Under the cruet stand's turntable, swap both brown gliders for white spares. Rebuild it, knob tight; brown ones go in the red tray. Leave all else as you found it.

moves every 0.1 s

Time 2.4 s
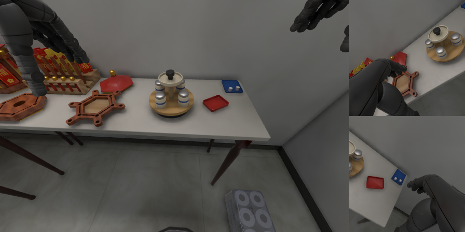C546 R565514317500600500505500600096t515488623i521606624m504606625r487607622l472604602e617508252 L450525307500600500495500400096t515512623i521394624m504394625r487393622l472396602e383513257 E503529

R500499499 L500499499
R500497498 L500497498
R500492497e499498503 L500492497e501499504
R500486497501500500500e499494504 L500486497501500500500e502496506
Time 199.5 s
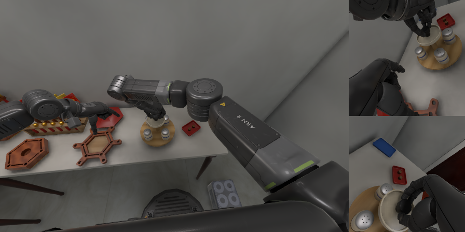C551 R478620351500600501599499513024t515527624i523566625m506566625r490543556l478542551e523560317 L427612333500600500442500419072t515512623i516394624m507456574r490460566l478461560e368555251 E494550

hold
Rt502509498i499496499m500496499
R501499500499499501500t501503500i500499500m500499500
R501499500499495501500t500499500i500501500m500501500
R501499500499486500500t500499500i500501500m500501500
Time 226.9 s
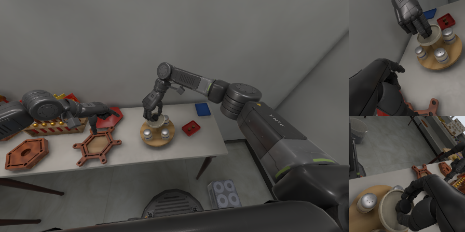C551 R478621351500600499431499428027t516525625i524567626m506568625r490540566l479539560e552568323 L427612333500600500442500419072t515512623i516394624m507456574r490460566l478461560e368555250 E494550

R502499500501498500500t499504499i500499500m500499500
R502499500501518499500t499510497i499497499m500498499r500500498l500501498
R502499500501535499500t499515496i499494498m500496498r500500497l501500497
R501499500501544500500t501514496i499493498m500494498l501500497e546501499
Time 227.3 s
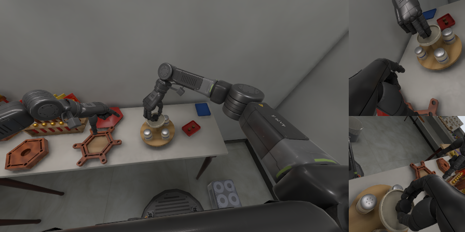C551 R478621351501600500418501443024t515528624i524567625m506567625r490541564l479539558e558569323 L427612333500600500442500419072t515512623i516394624m507456574r490460566l478461560e368555251 E494550

R501499499500546501500t501514496i499492498m499493498r500500497l501501497
R501499499500544501500t502514496r500500497l501500497
R500499500500541500500l500500498
R500499500500539500500r500500497l500500498
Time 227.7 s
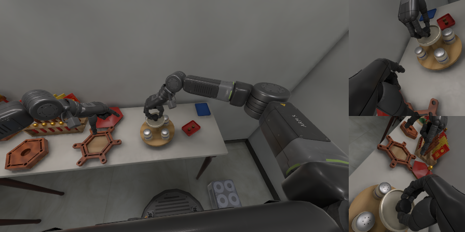C551 R478621351501600500400501504023t516528624i524567625m506567625r490540561l479539555e573566323 L427612333500600500442500419072t515512623i516394624m507456574r490460566l478461560e367555251 E494550

R501499499500534501500e509495499
R501499500500529501500r500501497l500501498
R501498500500520500500
R501498500500509500500
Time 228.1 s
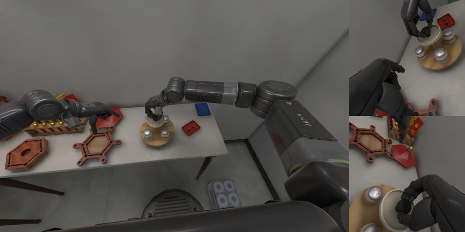C551 R478621351500600500410500545023t516527624i524566625m506566625r490541558l479540553e576565322 L427612333500600500442500419072t515512623i516394624m507456574r490460566l478461560e367555251 E494550

Rr499501499l500501499
hold
hold
R501499500500502500500t502518495i498491497m500493497r500501499
R501499500500509500500t503528490i498486496m500488495r500501500
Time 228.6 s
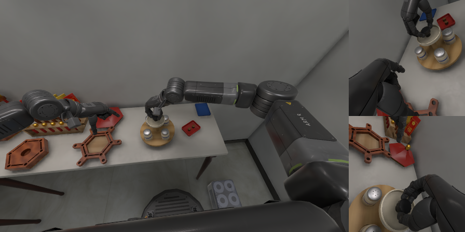C551 R478621351500600500412500547023t516527624i524566625m506566625r490542557l478541552e576565322 L427612333500600500442500419072t515512623i516394624m507456574r490460566l478461560e367555251 E494550

R501499500500517500500t504533487i497483495m500486494
R501498500500521500500t504534486i498483494m500486494r500501499
R501499500500521500500
R501499500500521500500l500501499
